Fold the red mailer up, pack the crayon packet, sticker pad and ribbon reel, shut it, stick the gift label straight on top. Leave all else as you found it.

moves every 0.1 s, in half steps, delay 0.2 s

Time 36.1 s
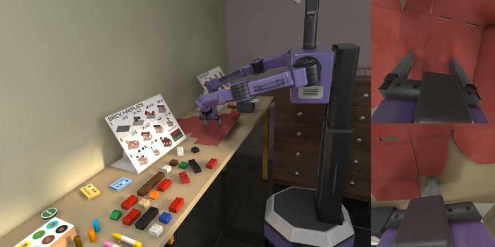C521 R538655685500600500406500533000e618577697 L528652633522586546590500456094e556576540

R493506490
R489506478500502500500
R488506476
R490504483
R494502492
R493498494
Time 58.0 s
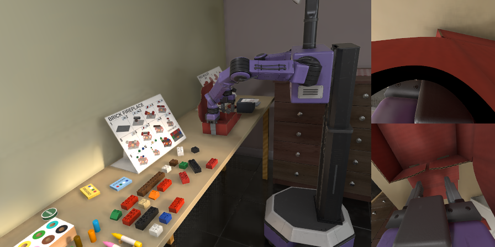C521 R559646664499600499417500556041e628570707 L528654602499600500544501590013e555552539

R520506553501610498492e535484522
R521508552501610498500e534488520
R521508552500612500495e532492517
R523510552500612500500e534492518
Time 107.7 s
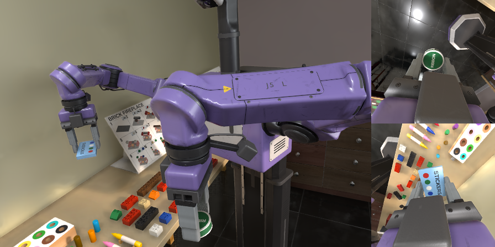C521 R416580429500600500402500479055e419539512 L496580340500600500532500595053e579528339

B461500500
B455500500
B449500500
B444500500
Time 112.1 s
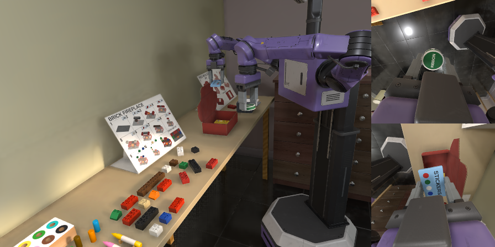C521 R538579612500600500409500541055e586539675 L550580492500600500581500559053e622527442

B500500419
B500500422
B500500426
B500500430
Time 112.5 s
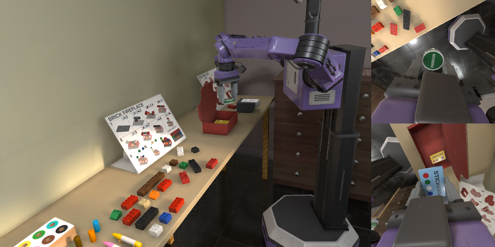C521 R553579640500600500421500562055e615539689 L536579521500600500593500537053e593527454

B500500435
B500500440
R499498498 L501500498 B500500447
B500500454
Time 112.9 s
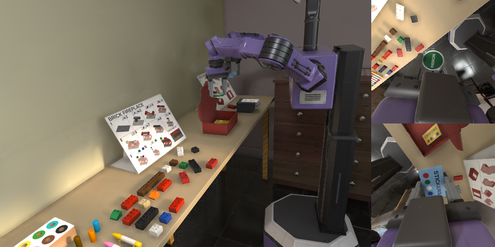C521 R571579659500600500436500577055e643539695 L530579546500600500598500517053e571527470

B500500462
B500500469
R499500498 L501500496 B500500477
B500500485
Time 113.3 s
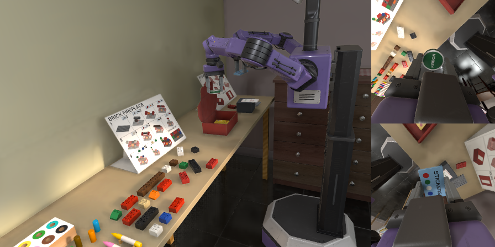C521 R584579670500600500446500584055e661539696 L529579563500600500600500504053e559527484

R499500498
hold
L499500498
hold
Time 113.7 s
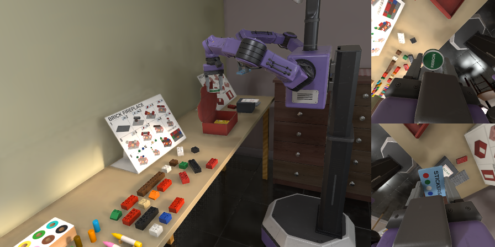C521 R588579672500600500449500586055e667539695 L529579568500600500600500501053e555527488

hold
hold
R468526466499516502500
R434554432501534504500
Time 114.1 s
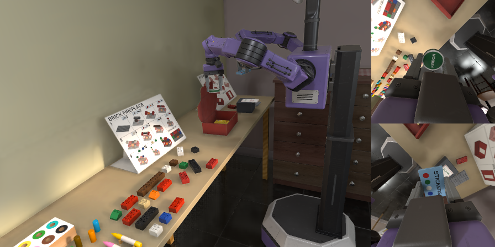C521 R588579672500600500449500586055e667539695 L529579567500600500600500501053e555528488

R407578403500548506500e400492478
R395584394500554508500e388498471
R393588391499554510500e382504463
R394588389499554510500e379506451
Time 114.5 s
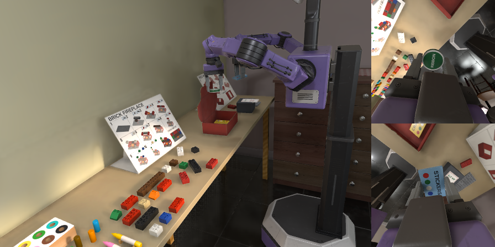C521 R578587662498600501465499594055e659537694 L529579567500600500600500501053e555528488

R396588390499554510500e377510441
R394588389499554510500e377514428
R392588389499554512500e382520419
R392588389499554512500e385526407
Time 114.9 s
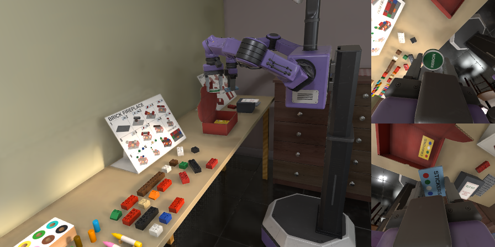C521 R561601645495600502495498600055e639538687 L529579567500600500600500501053e555527488

R397586392499554510500e391534399
R403582396499552510500e401542393
R415576410499546510500
R431570427499538510500
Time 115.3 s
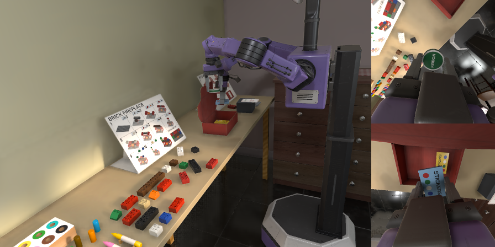C521 R544615628491600504524498597055e620542672 L529579567500600500600500501053e555527488

R453564452500524508500
R473556472
R487538488
R495522496499502502500
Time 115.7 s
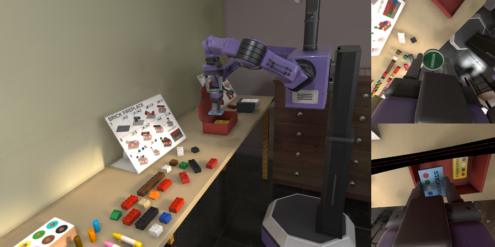C521 R533627617488599506543500590055e608548658 L528580567500600500600500501053e555528488

hold
hold
hold
hold
